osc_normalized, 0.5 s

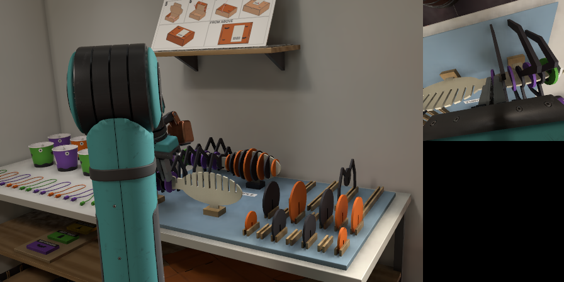R 565 363 106, 26 1 -96, -3 100 0, 4. Camera -346 -433 475, 80 56 -22, 56 -83 -6

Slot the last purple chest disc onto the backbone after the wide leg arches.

[0.001, 0.000, -0.003, 0.003, -0.002, -0.007, 0.66]
